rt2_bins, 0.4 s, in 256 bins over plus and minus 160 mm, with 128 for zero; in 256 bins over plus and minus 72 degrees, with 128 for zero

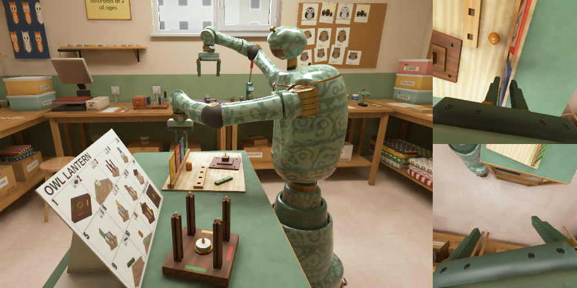R 505 -341 396, 1 2 -100, 82 57 2, 110. L 580 65 100, 0 0 -100, 100 6 0, 22. Base. Camera 289 1186 481, 11 -94 -31, -99 -11 0

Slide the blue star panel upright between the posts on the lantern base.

0 128 128 128 128 128 128 0 128 128 127 128 128 128 254 128 128 128
